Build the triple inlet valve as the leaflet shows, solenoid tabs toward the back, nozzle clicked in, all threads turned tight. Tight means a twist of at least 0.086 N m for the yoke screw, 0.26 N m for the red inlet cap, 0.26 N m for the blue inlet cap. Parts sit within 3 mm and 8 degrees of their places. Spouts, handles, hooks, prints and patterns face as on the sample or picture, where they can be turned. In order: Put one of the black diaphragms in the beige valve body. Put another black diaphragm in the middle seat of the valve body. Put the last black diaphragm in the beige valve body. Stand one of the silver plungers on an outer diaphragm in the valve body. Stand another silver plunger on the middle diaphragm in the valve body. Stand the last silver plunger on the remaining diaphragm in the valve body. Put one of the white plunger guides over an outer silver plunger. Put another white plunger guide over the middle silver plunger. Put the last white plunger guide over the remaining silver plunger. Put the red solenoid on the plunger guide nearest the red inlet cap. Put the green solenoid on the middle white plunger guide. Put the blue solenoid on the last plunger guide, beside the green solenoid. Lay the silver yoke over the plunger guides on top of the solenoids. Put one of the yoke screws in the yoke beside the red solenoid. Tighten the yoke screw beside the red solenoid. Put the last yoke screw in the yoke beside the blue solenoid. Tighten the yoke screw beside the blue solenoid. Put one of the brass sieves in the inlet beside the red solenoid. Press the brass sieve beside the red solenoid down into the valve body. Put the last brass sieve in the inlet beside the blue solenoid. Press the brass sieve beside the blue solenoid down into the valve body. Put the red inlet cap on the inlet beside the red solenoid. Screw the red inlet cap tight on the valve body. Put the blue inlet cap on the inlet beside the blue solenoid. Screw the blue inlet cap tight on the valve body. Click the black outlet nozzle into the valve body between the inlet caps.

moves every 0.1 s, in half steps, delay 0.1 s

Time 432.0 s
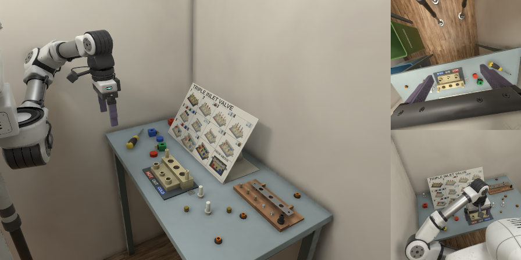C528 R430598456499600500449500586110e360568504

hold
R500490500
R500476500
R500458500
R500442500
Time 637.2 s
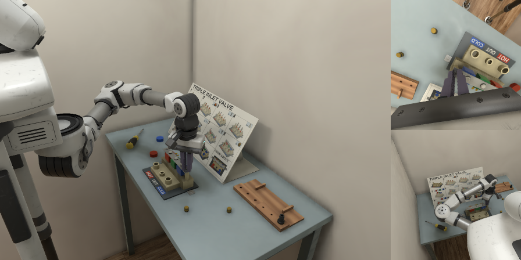C528 R493642447500600500409499542008e424597503

R500502500500622500500e496496501
R500502500500622500500e502506500
R500502500500622500500e498496500
R500502500500622500500
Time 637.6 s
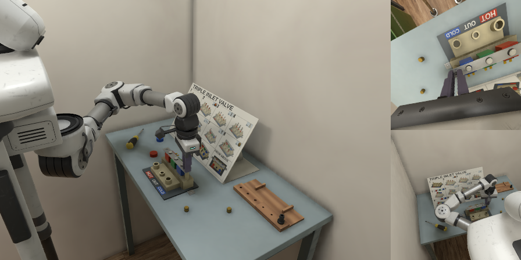C528 R493642447499600500476500597008e425597503

R500502500500624498500
R500502500500596498500
R500502500500548500500
hold
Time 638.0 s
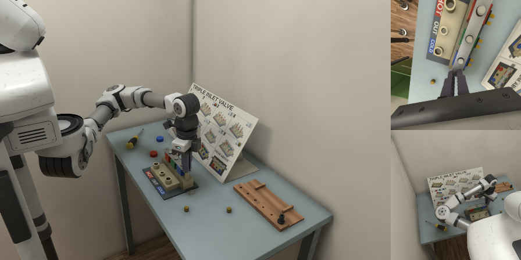C528 R493642447500600500550500587008e426601504

hold
R500502502500500500510
R500502500500500500507
hold
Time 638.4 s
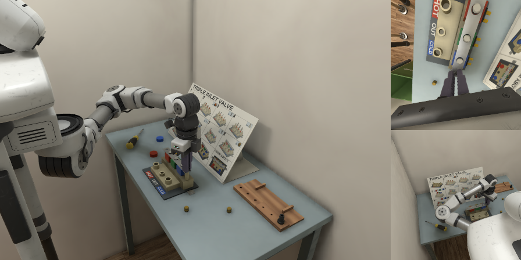C528 R493642447500600500551500586008e426601504

hold
hold
hold
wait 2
R500500502500450500500e492476499
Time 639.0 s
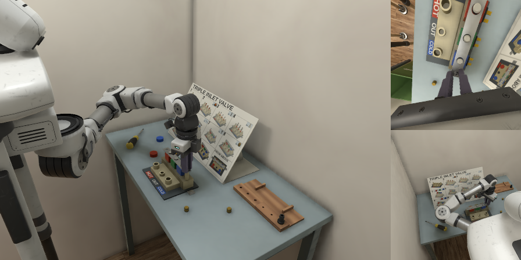C528 R493642447500600500551500586015e426601504

R500500502500400500500
R500498500500378500500
R500500498500378500500
R500500500500378500500
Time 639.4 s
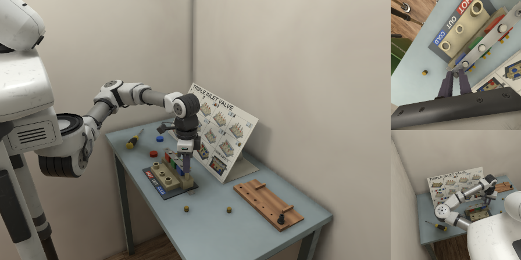C528 R493642447500600500496500600015e424595503

R500500500500378500500
R500500500498378500500
R500498500498378500500
R500498500500378500500
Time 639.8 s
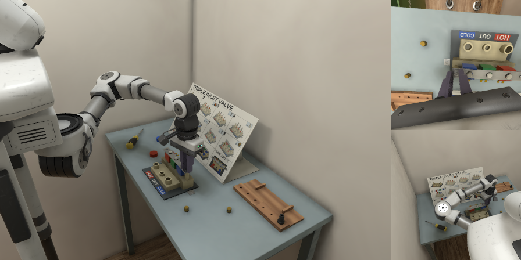C528 R493642447500600500413500550015e421584501

R500500500500376500500e493472493
R500500500500376500500e494486497
R500500500498378500500e498502502
R500500500498378500500e498502500
